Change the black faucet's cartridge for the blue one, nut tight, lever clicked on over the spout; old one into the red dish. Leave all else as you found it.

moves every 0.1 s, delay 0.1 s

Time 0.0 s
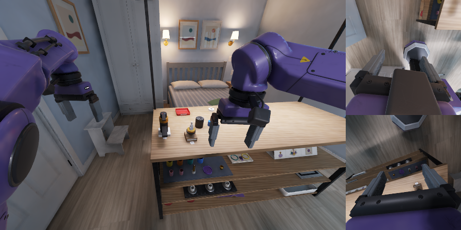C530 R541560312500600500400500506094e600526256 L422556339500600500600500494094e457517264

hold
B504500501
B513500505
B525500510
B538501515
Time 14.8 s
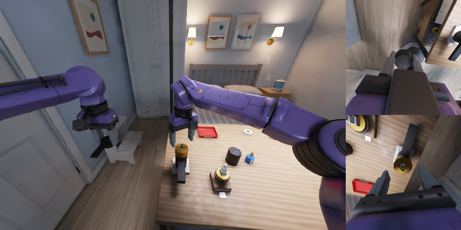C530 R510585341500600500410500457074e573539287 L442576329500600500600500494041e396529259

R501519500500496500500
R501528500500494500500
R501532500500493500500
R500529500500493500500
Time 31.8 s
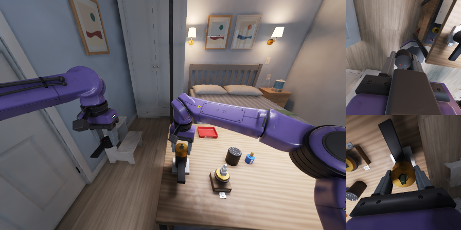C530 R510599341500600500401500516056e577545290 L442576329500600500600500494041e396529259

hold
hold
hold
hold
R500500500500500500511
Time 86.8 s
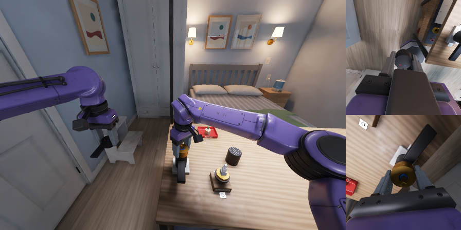C530 R510600341500600500424500435056e578550292 L442576329500600500600500494041e396529259

hold
hold
hold
R500500500500509500500
R500500500500515500500
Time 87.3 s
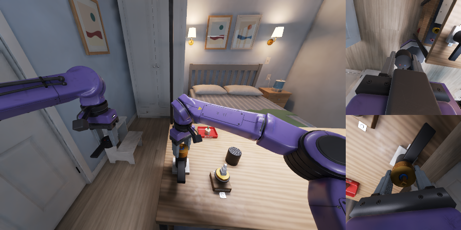C530 R510600341500600500423500436056e578550292 L442576329500600500600500494041e396529259

R500500500500515500500
hold
hold
hold
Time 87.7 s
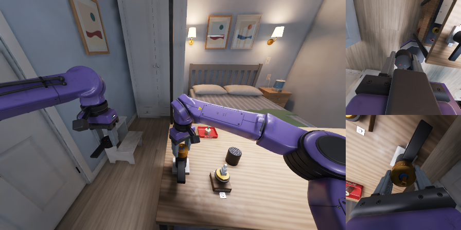C530 R510600341500600500417500445056e578550292 L442576329500600500600500494041e396529259

hold
R501500500500505500518
Le496504502
R500500500500503500500
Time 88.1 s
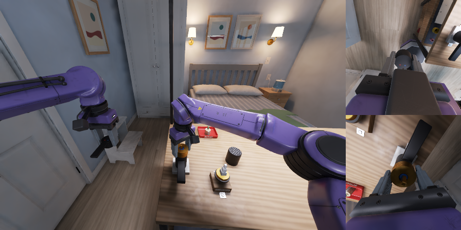C530 R510600341500600500416500446074e578550292 L442576329500600500600500494041e396529259

hold
R499493500
R500482500
R501467500
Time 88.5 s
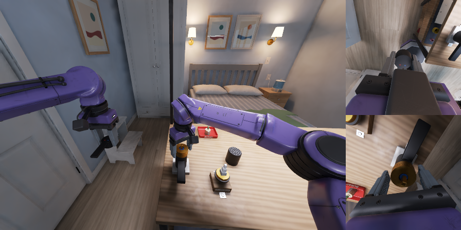C530 R510599341500600500414500449074e578550292 L442576329500600500600500494041e395530259

R501453499
R508448496500499500500 L507499501e501502505
R520449491500496500500 L519499503e504503514
R537458485500493500500 L537499506e514500522
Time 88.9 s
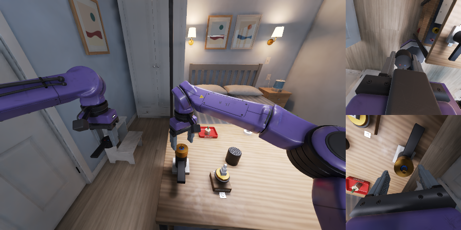C530 R511586341500600500414500448074e576544289 L442576329500600500600500494041e395530260

R553471478500490500500 L556499509e529492527
R564481474500489500500 L570500511e543487529
R569487471500488500500 L577499512e553485529
R570489471499488500500 L580500513501501499500e558488528
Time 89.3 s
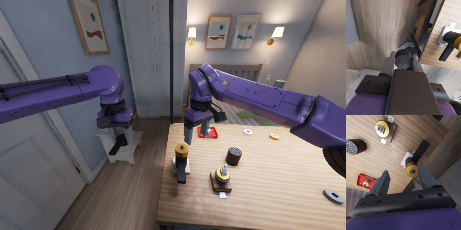C530 R525575335500600501420500440074e588538281 L457576332500600500600500494041e403528268

R569490470499487499500 L580500513e562492527
R569489471499487499500 L580500513e565497526
R569489470499487499500 L581500513e570501522
R568489471499488500500 L576503512
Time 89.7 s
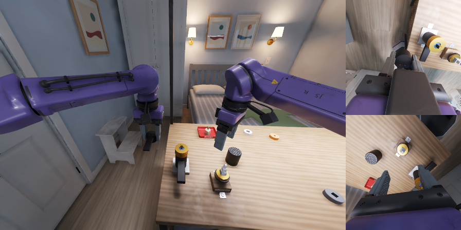C530 R548571325500600501429500430074e606539268 L484576336500600500600500494041e424525277

R566490472500488500500 L566508510
R559491475500489499500 L549516507
R547493479499491499500 L529523505
R532495486499494499500 L514523503
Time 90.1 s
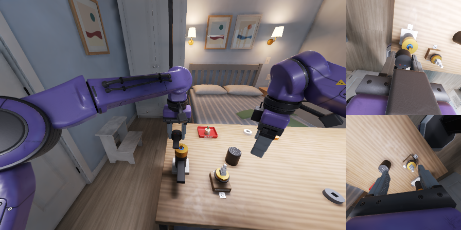C530 R570567316499600501439500420074e618542253 L506578340500600500600500493041e443527283

L504515502
R507499497
L500502500
hold
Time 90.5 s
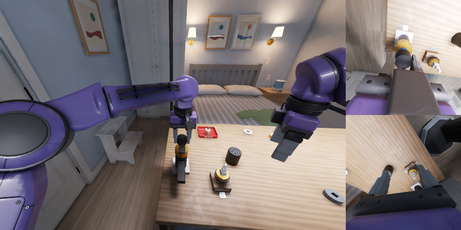C530 R579566313499600500444500417074e621544248 L510584341500600501600500494041e446529285

hold
L499505500
L499511500
L499515500
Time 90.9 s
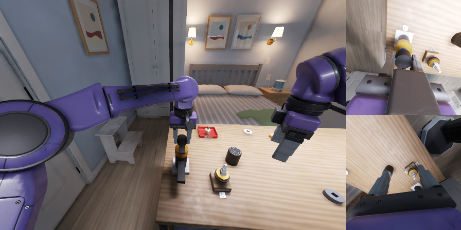C530 R579566312500600500444500417074e621544248 L510585341501600501600499494041e446529285

L500516500
L500515500
L500515500
L500514500e498504505
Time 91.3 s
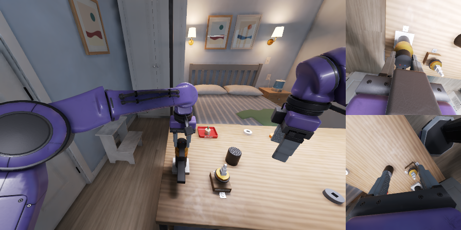C530 R579566312500600500444500417074e621544248 L510590341501600501600499494041e446529286

L500513500
L500515500
L500518500
R500501502 L500519500
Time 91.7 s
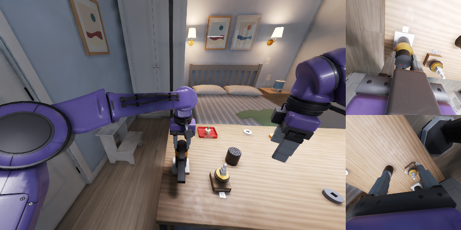C529 R579566313500600500444500417074e622544249 L510592341501600502600499494041e445530287

hold
hold
hold
L499513500
L499508500
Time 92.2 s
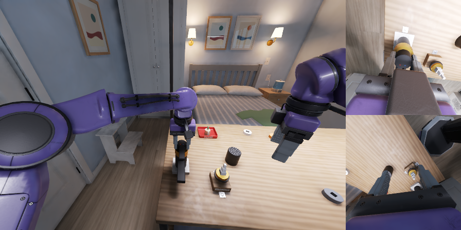C529 R579566313500600500444500417074e622544249 L510593342501600503600499494041e445530287

L499503500
L499498500
L499497500
hold
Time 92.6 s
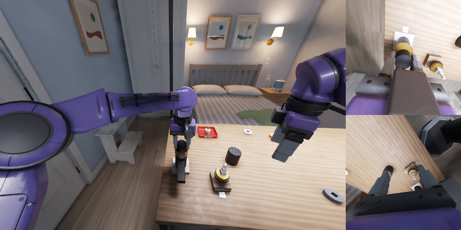C530 R579566313500600500444500417074e621544248 L510592341501600502600499494041e445530286

hold
hold
L499497500500500501529
hold
hold
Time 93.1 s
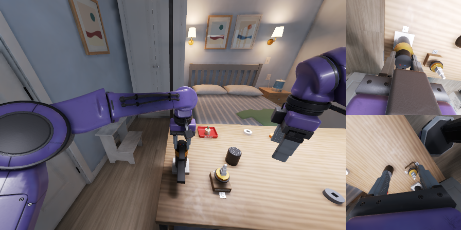C530 R579566312500600500444500417074e621543248 L510592340501600501600499494046e445530286

hold
L500495500
L500485500
L500470499
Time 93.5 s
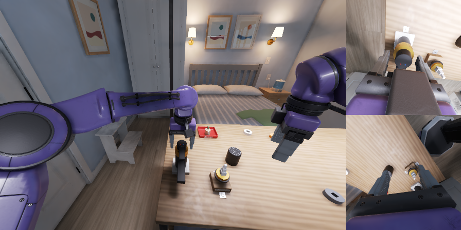C530 R579566312500600500444500417074e621544248 L510591341500600501600500494070e446530286

L500457498e503494493
L499451490500500500524e500490489
L496451477e493485483
L492457463
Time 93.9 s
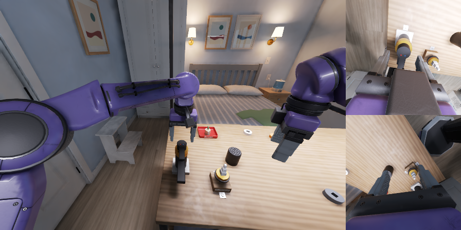C530 R579566312500600500444500417074e621544248 L510579340500600501600500494072e447528284

L490465451
L490474449
L491482456
L494489469
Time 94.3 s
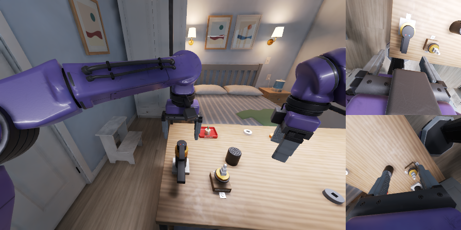C530 R579566313500600500444500417074e621544248 L507566326500600502600500494094e441520274

hold
L499498493
hold
hold
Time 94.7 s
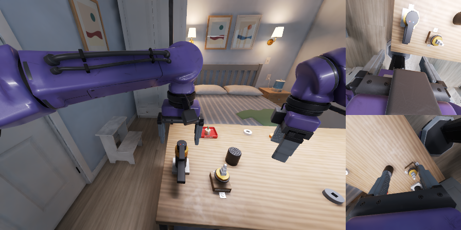C530 R579566313500600500444500417074e621544248 L506564318500600502600500494094e438517269

L499500500
hold
hold
hold
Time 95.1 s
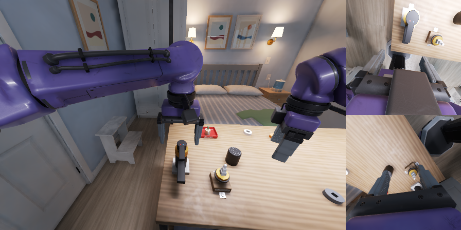C530 R579566312500600500444500417074e621544248 L506563318500600501600500494094e438517269

hold
hold
hold
hold
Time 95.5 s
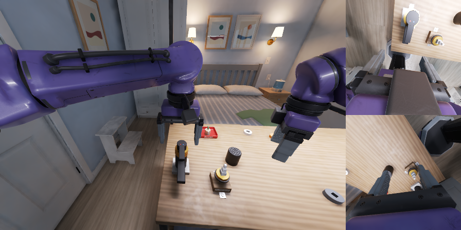C530 R579566312500600500444500417074e621544248 L505563318500600501600500494094e438517269

done
